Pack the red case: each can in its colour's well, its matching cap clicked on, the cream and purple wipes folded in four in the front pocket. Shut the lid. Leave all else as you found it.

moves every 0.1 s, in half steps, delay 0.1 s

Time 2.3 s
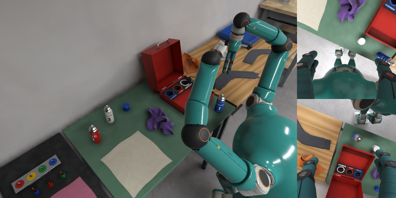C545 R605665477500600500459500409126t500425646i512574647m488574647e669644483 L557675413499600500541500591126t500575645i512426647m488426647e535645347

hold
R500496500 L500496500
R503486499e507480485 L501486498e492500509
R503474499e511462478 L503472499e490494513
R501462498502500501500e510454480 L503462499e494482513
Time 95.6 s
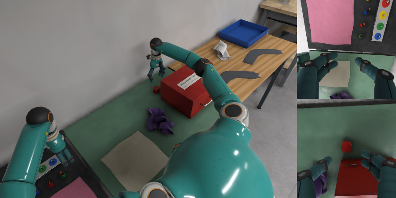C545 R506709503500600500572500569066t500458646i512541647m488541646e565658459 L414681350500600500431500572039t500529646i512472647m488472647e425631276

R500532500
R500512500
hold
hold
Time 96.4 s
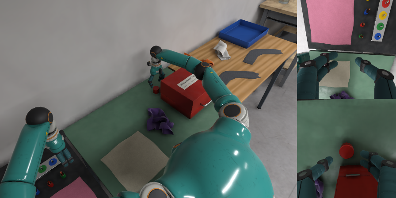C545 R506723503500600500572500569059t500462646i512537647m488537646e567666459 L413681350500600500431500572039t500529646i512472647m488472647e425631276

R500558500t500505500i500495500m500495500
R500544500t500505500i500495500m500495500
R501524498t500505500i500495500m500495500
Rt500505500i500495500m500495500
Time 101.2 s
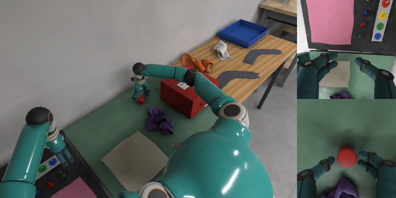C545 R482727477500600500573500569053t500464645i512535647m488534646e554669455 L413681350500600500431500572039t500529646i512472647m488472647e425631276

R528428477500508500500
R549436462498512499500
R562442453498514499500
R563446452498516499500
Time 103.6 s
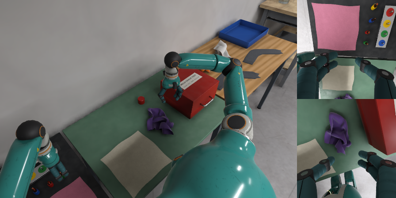C545 R522686432500600500592499539053t500464645i512535647m488534646e594649445 L412681336500600500431500573039t500529646i512472647m488472647e424631263

hold
R510502511500514500500t500502500i500498500m500499500 B500500500
R520500513500528500500t500510500i500490500m500490500
R528498512500538500500t500503500i500498500m500498500
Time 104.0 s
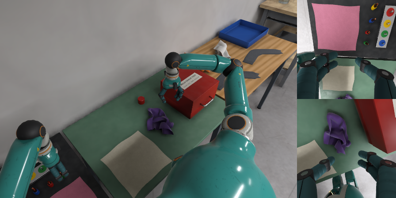C545 R524687433500600500595500532052t500465646i512534647m488533646e595648443 L412681336500600500432500573039t500529646i512472647m488472647e423631262

R531500519500544500500t500510498i500492499m500492499
R534504525500548500500t500505500i500495500m500496500
R536502525500548500500
R540500520500548500500t500502501i500496501m500497501
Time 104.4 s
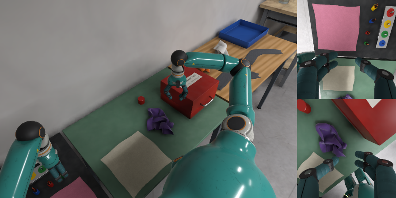C545 R531687437500600500600500499035t500475645i512526646m488526646e603647440 L412681336500600500432500573039t500529646i512472647m488472647e423631262

R544500520500548500500t500508498i500494499m500494499
R555500525500548500500t500501500i500498500m500498500
R568500527501548498500
R582500527501542498500
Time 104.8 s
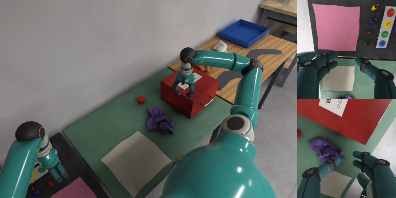C545 R542687442500600500593500462027t500478645i512522646m488522646e614644435 L412681336500600500432500573039t500529646i512472647m488472647e423631262

R593500524500534500500
R599498523500528500500
R600498521500524500500
R600500521500522500500e557468427
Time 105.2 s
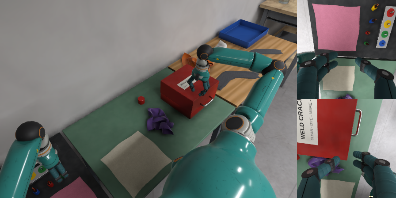C545 R562687448500600500580500440029t500476645i512523647m488523646e630637423 L412681336500600500432500573039t500529646i512472647m488472647e423631262

R599504518501522498500
R595520506503518502500
R586538494506514506500
R564552483507506519500
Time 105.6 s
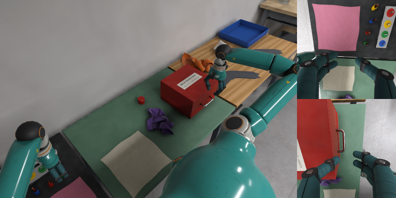C545 R583691451498600501570502429029t500476645i512523647m488523646e642630405 L412681336500600500432500573039t500529646i512472647m488472647e423631262

R545560481506498532500
R527554486505494541500
R514542497505492545500e535532446
R506536506510492546500
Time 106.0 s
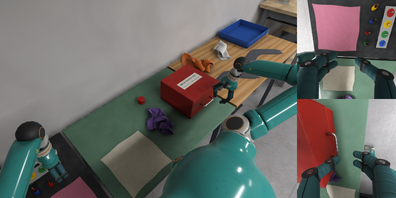C545 R591703448473596504568522430030t500476645i512523647m488523646e650628388 L412681336500600500432500573039t500529646i512472647m488472647e423631262

R501532510514492546500e512506470
R500526516522494541500e483456485
R501520524528498534500e482460496
R503516525529500525500e498494496
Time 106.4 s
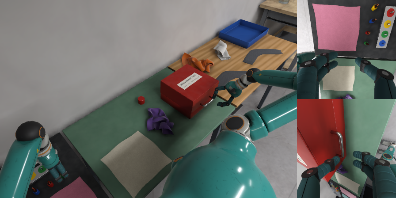C545 R590709451442581513559552438030t500476645i512523647m488523646e652629382 L412681336500600500432500573039t500529646i512472647m488472647e423631262

R503510518523500519500e509512494
R501506510513500510500
hold
hold
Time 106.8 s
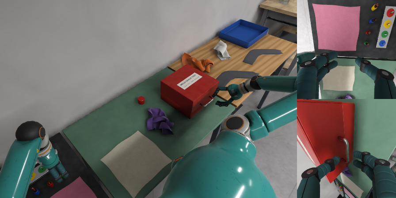C545 R590710455433570523551567446030t500476645i512523647m488523646e652629381 L412681336500600500432500573039t500529646i512472647m488472647e423631262

hold
R490510501t500504500i500496500m500497500
R482520503t500505500i500495500m500496500
R475524506t500505500i500495500m500496500
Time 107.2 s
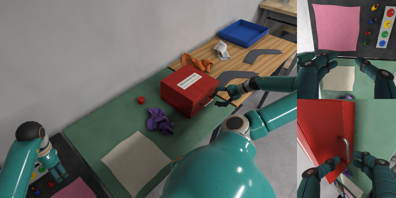C545 R589712455433571523551567446026t500478645i512521647m488522646e652630382 L412681336500600500432500573039t500529646i512472647m488472647e423631262

R475526506t500501500i500499500m500500501
R478524505t500505498i500496498m500496499
R482520506t500501500i500499500m500498500
R489512503t500504499i500497499m500497499
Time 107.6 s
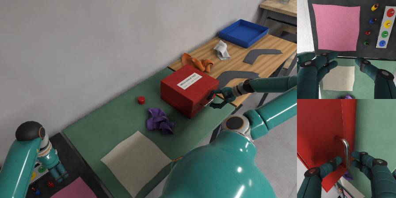C545 R584717456433571523551567446018t500483645i512517646m488518646e651631388 L412681336500600500432500573039t500529646i512472647m488472647e423631262

Rt500506498i500495499m500495499
Rt500499501i500500501m500500501
Ri500502501m500501501
Rt500500502i500499501m500498501
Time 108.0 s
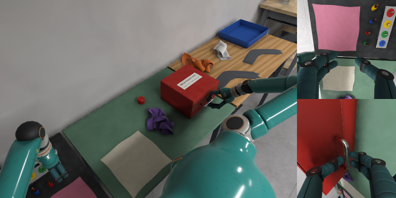C545 R583718456433571523551567446013t500485644i512515646m488516646e651632389 L412681336500600500432500573039t500529646i512472647m488472647e423631262

Rt500504500i500496500m500495500
Rt500505500i500495500
Rt500505500i500495500m500494500
Rt500502500i500495500m500495500
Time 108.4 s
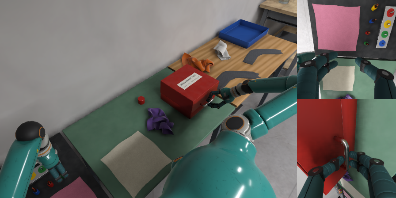C545 R583718456433571523551567446008t500488646i512512647m488512647e651632389 L412681336500600500432500573039t500529646i512472647m488472647e423631262

Rt500502499i500498499m500498499
Rt500507496i500495497m500495497
Rt500512494i500492496m500492496
Rt500513494i500491496m500491496
Rm500491496
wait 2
R497504501t500506497i500495498m500495498
R493508503t500500499i500500501m500500501
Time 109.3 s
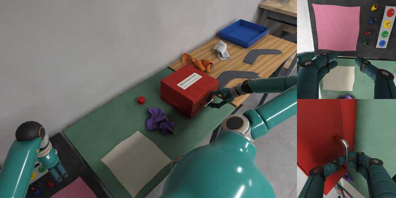C545 R583718456433571523551567446005t500489645i512511646m488511646e651632389 L412681336500600500432500573039t500529646i512472647m488472647e423631262

R493510503t500498500i500502500m500502500
R491510504t500498500i500503500m500502500
R493506503
Rm500502500
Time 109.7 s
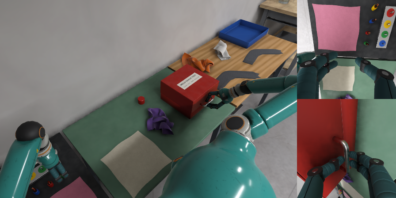C545 R581720457433571523551567446009t500487645i512512646m488513646e651633391 L412681336500600500432500573039t500529646i512472647m488472647e423631262

Rt500499500
Rt500498500i500501500
Rt500502501i500496500m500496500
Rt500503501
Ri500496500m500495500
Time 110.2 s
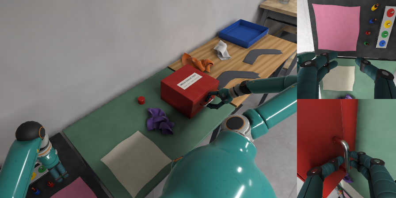C545 R581720457433571523551567446009t500486645i512512646m488512647e651633391 L412681336500600500432500573039t500529646i512472647m488472647e423631262

Rt500505500i500495500m500495500
Rt500505500m500499500
Rt500505500i500495500m500501500
Rt500502499i500499500m500497499
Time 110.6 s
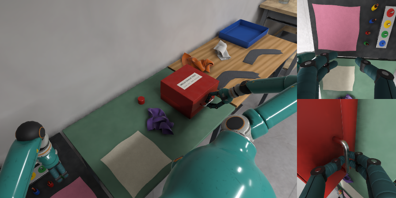C545 R581720457433571523551567446001t500491646i512507646m488510647e651633391 L412681336500600500432500573039t500529646i512472647m488472647e423631262

Rt500505497i500497498m500492497
hold
Rt500506498i500497499
Rt500506498m500493498
hold
Rt500506497i500498499m500492497
Rt500507496i500497498m500491496
Rt500509496i500496498m500490496
Rt500510495i500495497m500489495
Rt500511495i500494498m500488495e508512491
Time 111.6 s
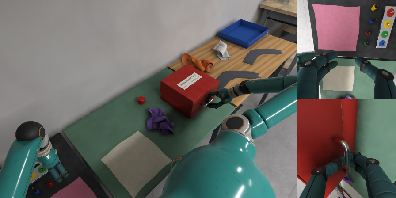C545 R581720457433571523551566446000t500493645i512503645m488508647e651633392 L412681336500600500432500573039t500529646i512472647m488472647e423631262

Re514524485
Ri500495498e518528483
R502498497t500511495e518530483
R502498497499500502500i500495497e515532483
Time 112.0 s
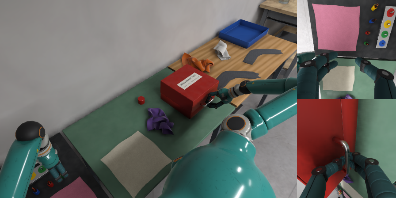C545 R581720457433571523552566446000t500494645i512502645m488507647e653637390 L412681336500600500432500573039t500529646i512472647m488472647e423631262

R502500497e515534483
R502496497e514534481
R501482498501502498500i500495498e509516482
R498468499500504496500e502492485
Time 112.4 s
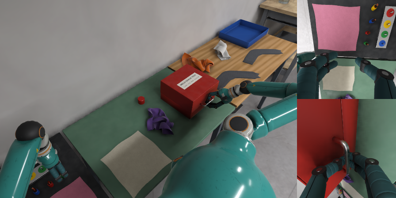C545 R581720457433570523551567446000t500494645i512502644m488507647e656644387 L412681336500600500432500573039t500529646i512472647m488472647e423631262

R496454502501506494500e497472489
R495446504501506491500e493462493
R489430510501508487500e486452496
R482416517502510485500
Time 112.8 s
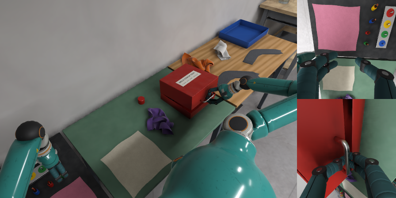C545 R580711458438574526553564445000t500494645i512502645m488506646e655639385 L412681336500600500432500573039t500529646i512472647m488472647e423631262

R474406524503512483500
R468402530503512480500
R462404535503512480500t500510495e472466534
R456406541504512482500i500494497e471482548
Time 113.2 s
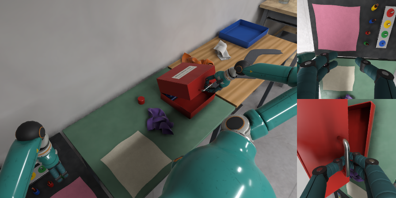C545 R575693464451581532556558441000t500495645i512503645m488505646e650628387 L412681336500600500432500573039t500529646i512472647m488472647e423631262

R453412546506510483500e466492563
R449418549505510484500m500493497e463504576
R443424554506508490500i500493497m500493497e458520587
R441430558509506494500
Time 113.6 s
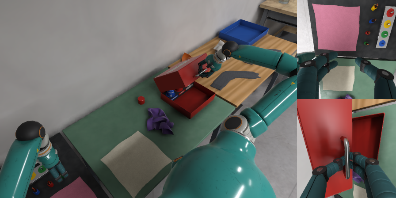C545 R566675474465586538559552438000t500495644i512503645m488503645e642626401 L412681336500600500432500573039t500529646i512472647m488472647e423631262

R439438561508504498500m500493497
R436444566509504501500i500492496
R435452568511504502500i500491496
R431460570510502504500
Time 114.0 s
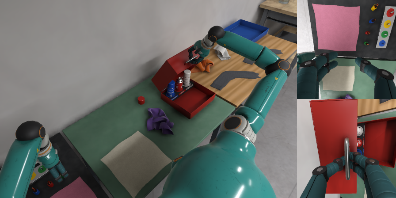C545 R553662488469584544558553438000t500495644i512504646m488503645e630636422 L412681336500600500432500573039t500529646i512472647m488472647e423631262

R430464572510502504500e405540566
R430472572511502502500
R432480569511504502500t500509496i500490495
R437488565511504502500
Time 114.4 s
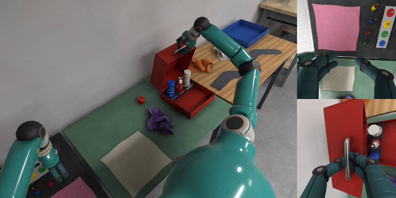C545 R537656504469581549556557440000t500496644i512505646m488503645e609646438 L412681336500600500432500573039t500529646i512472647m488472647e423631262

R445492555511502502500
R453496546511500502500
R462496535t500510495m500492497
R473496525506500501500
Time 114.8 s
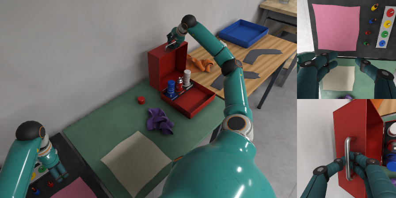C545 R524656518469578554554561442000t500496644i512506646m488503646e590648443 L412681336500600500432500573039t500529646i512472647m488472647e423631262

R476496520506502501500
R480498518i500487494
R483498513m500491496
R487496511503500499500
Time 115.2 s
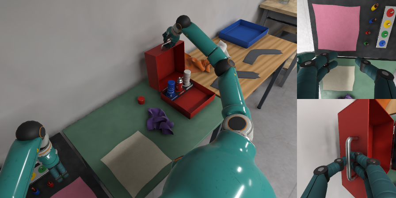C545 R520657522469577556553563443000t500498644i512507647m488504646e585649443 L412681336500600500432500573039t500529646i512472647m488472647e423631262

R488496509
R489496507503500499500
R493496503502500501500
R497494501502500501500
